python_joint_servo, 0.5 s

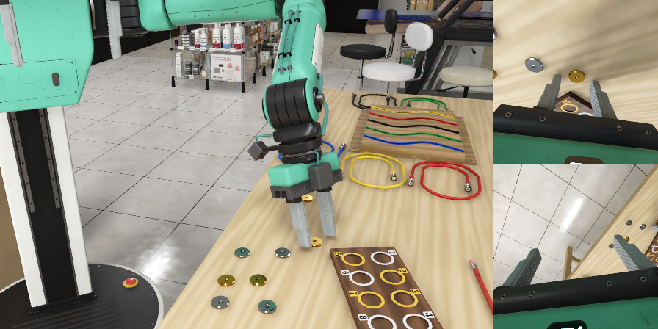R joints 111 5 -89 77 -70 98 -107, 573 78 311, 0 0 -100, 0 100 0, 110. L joints 101 53 -121 91 80 -56 56, 687 401 19, 32 7 -94, -23 97 0, 44. Torso joints 577. Camera 1243 32 423, -84 37 -40, 41 91 0
right.servo_j([1.945, 0.094, -1.547, 1.338, -1.221, 1.710, -1.868])
right.gripper.move(0.110)
left.servo_j([1.764, 0.931, -2.110, 1.582, 1.388, -0.974, 0.970])
left.gripper.move(0.044)
torso.move(0.577)

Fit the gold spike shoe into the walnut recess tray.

right.servo_j([1.944, 0.093, -1.548, 1.335, -1.222, 1.710, -1.870])
left.servo_j([1.749, 0.926, -2.109, 1.570, 1.385, -0.963, 0.968])
